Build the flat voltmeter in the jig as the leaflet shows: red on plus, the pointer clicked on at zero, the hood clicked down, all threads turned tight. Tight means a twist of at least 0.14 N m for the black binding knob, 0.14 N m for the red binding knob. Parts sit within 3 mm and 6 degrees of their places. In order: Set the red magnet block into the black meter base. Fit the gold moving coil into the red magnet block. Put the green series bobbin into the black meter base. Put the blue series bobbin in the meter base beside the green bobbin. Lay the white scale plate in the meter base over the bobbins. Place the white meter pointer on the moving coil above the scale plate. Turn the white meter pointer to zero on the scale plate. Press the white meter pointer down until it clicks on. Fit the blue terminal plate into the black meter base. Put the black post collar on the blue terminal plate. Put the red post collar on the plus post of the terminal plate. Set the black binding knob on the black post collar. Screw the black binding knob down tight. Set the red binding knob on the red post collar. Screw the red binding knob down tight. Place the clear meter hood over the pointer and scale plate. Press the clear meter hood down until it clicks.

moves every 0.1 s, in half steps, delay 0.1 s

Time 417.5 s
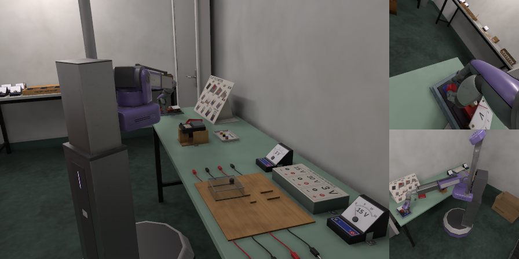C517 R439637820500600499450500586013t514533621i524561623m506562623r492529572l484530562e450581773

R498496496501604497500r500499496l501500497
R498496496501602497500t503512496i499494499r500499496
R498498496502600499500r500499496l500501498
R499498498501602497500r500500496
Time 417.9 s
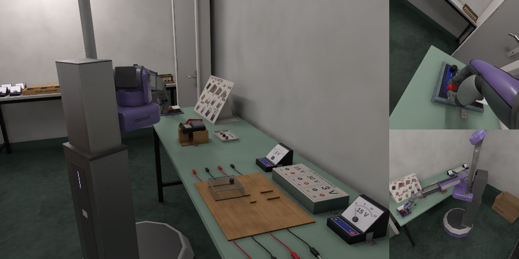C517 R439637820500600499520501598013t514534621i524561623m505561623r492528568l484530559e433581768

R497496499501604497500
R497496499499604498500
R499496498499604498500
R500496500498600496500
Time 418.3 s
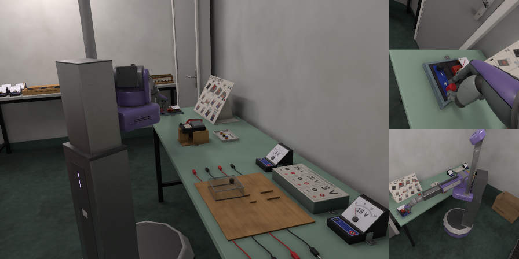C517 R439637820499600500580501560012t515534622i524561623m505561623r492528565l483531557e418581778

R500496500498590496500t502508497i499496499m500495498
R499496498499558498500t500503500i500499500m500499500r500500499
R499496498499526498500t500500499i500501500m500501500r500500501
R499496498498512501500t500500499m500501500r499500500
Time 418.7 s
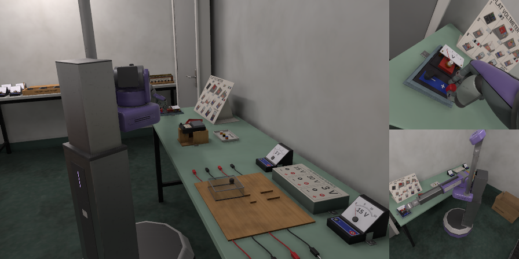C517 R439637821500600500599500513014t514532622i524561623m505561623r492528565l483531557e413582788

R501498497498508501500t500500499i500501500m500501499r500500499
R501498497500506500500t500499500i500501500r500500499
Rt501497500i500504500m500503499
R499496498500496500500t501495500i499506500m500505500r500500503l500500502
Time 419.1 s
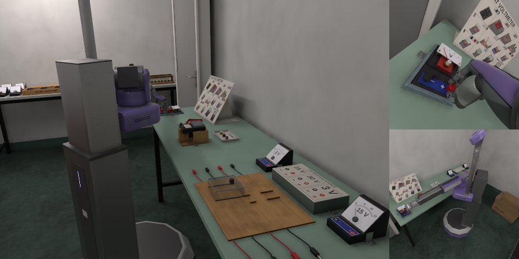C517 R439637821500600500600500507017t514531621i524563623m505563623r492528566l483531557e413582790

R499498498500480500500t501496501r500500505l499500509
R501498497500448500500t500499500i500502500m501502500r499502508l499501507
R501498497500420500500r499502506l500500504
R503496497500404500500t500501500r499501503l500500505
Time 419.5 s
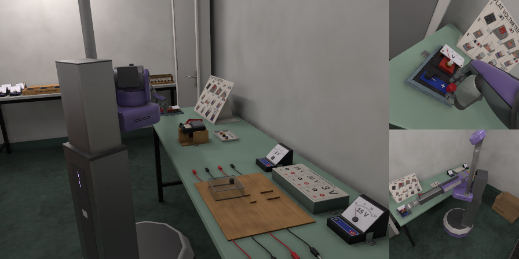C517 R438637821500600499595500531025t515527622i524568623m506567623r492529573l482531564e416581782

R501496497501398502500r500502504l500501506
R501498497501394502500r500501503l500501502
R503498497503394501500r500501502l500501502
R503496497503398501500l500501502
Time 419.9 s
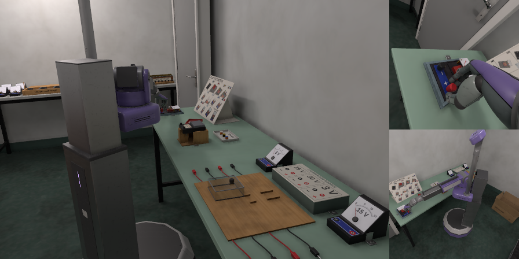C517 R438637820500600498551501586024t515528622i524568623m506567623r491531577l482532568e429581770

R503496497503400501500l500501503
R504496498503398501500
R504498498501396502500
R503498501502396504500
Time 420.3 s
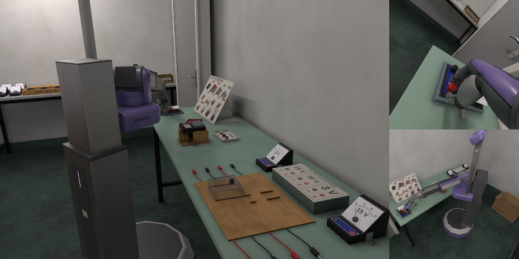C517 R439637820502600499482501598024t515528622i524568623m506567623r491531578l482532570e446581770

R503496501502394504500t500501500i500499500m500499500
R503496501501396502500t500505500i500495500m500496500
R502496499499406503500
R500496500499434503500t500504500i500495499m500496500
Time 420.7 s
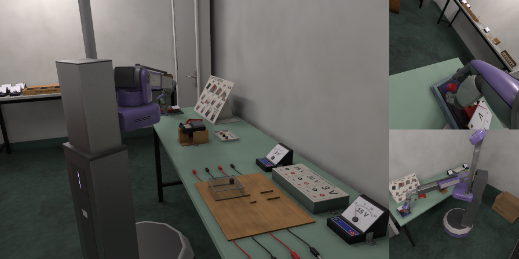C517 R439637820502600501421501561019t515531622i524565623m506565623r491531578l482532570e458582783

R502496499499464503500t500504500i500495499m500496500
R501496497499492503500t500499500i499500500m500496500
R501496497500514500500t500503499i499499500m500499500
R498498496500548500500t500509497i499496499m500497498r500499496l501499498
